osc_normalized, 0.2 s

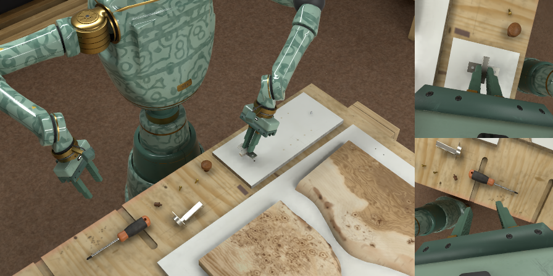R 338 -464 1068, 33 19 -93, 52 -86 1, 50. L 445 10 970, 1 -42 -91, -100 -1 0, 12. Base. Camera 1263 -820 2274, -52 43 -74, 64 76 -1

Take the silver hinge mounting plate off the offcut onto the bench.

[0.000, 0.000, 0.000, 0.000, 0.000, 0.000, 0.09, 0.066, -0.248, 0.008, 0.000, 0.000, 0.000, 1.00, 0.000, 0.000, 0.000]
